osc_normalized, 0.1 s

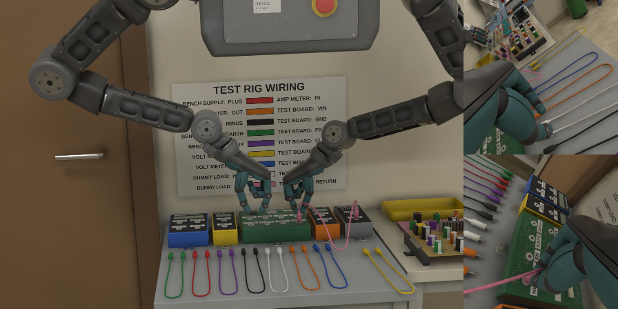R 310 -59 77, 1 1 -100, 24 97 1, 0, tips 14 36 125, 16 53 126, 7 44 67, -10 41 59. L 150 63 139, -1 1 -100, -1 100 1, 7, tips 15 -31 124, 16 -63 125, 6 -44 74, -10 -40 66. Base. Camera -1296 153 610, 97 -3 -23, -4 -100 -4

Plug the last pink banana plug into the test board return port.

[-0.001, 0.003, -0.005, 0.000, 0.000, 0.000, 0.99, 0.000, 0.000, 0.000, 0.006, -0.002, 0.000, 0.000, 0.000, 0.000, 0.000, 0.000, 0.000, 0.000, 0.000, 0.000, 0.000, 0.000, 0.000, 0.85, 0.000, 0.000, 0.000, 0.000, 0.000, 0.000, 0.000, 0.000, 0.000, 0.000, 0.000, 0.000, 0.000, 0.000, 0.000]
